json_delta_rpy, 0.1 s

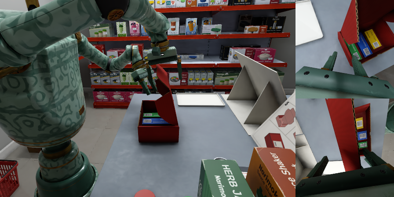R 512 26 1064, 16 -1 -99, -99 5 -16, 108. L 456 149 965, 43 -34 -84, -63 -77 -1, 47. Base. Camera 428 -683 1301, 1 91 -41, 100 -2 -3

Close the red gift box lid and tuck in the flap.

{"left": {"position": {"x": 3.6, "y": 0.1, "z": 0.5}, "rotation": {"roll": 0.2, "pitch": 0.1, "yaw": -4.2}, "grip": 0.74}}
